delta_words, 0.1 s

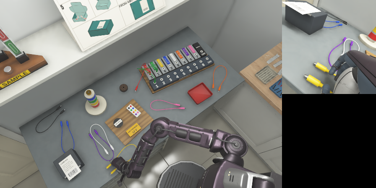R -166 1232 112, -20 96 -19, -68 0 73, 12, tips 14 22 90, 14 57 91, 5 36 62, -8 33 55, -18 32 50. Base. Camera 1261, -2 91 42, 100 2 0

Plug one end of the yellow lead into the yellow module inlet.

R left 10 down 21 near 11 tipnear 4 tipleft 4 open 1t500500500i500500500m500500500r500500500l500500500 B500500500
